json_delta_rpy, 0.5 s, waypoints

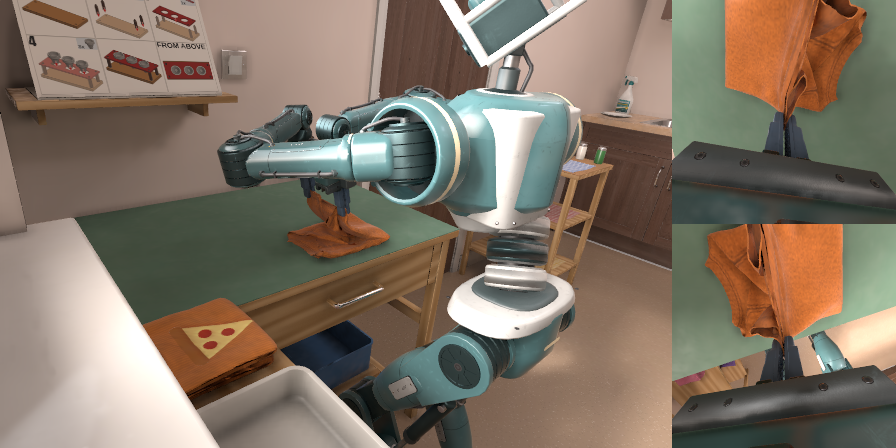R 332 105 124, 0 -24 -97, -1 -97 24, 4. L 482 100 124, -1 -23 -97, 3 97 -23, 5. Base. Camera -417 781 516, 69 -60 -39, -63 -77 7

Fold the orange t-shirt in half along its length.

{"right": {"position": {"x": -0.5, "y": 4.4, "z": -12.8}, "rotation": {"roll": 0.1, "pitch": 0.0, "yaw": 0.0}, "grip": 0.00}, "left": {"position": {"x": -0.1, "y": 4.7, "z": -13.4}, "rotation": {"roll": 0.1, "pitch": 0.0, "yaw": 0.0}, "grip": 0.06}, "base": {"forward": 0.0, "left": 0.1, "turn_left": 0.0}}
